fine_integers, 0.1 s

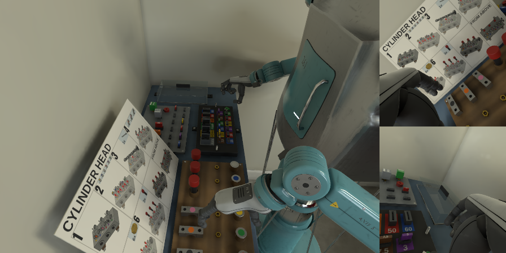R 272 -344 71, 35 10 -93, 71 -67 20, 33, tips 16 14 110, 16 80 113, 6 44 74. L 306 274 147, -3 0 -100, -100 0 3, 96, tips 15 12 123, 21 -106 124, 4 -106 125. Base. Camera 374 547 647, 6 -76 -64, -100 -8 0
27192,-34447,7126,27687,12480,5715,3337,1622,1369,11047,1559,8049,11262,591,4365,7445,30558,27407,14733,22071,-22073,-314,9600,1514,1197,12310,2122,-10566,12424,412,-10619,12530,0,0,0

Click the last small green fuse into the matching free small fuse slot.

27274,-34376,6785,28370,12815,7694,1969,1705,2419,10625,1654,7051,10745,604,4375,7515,30578,27421,14727,22074,-22075,-316,9600,1513,1197,12310,2122,-10566,12424,412,-10619,12530,1,5,0
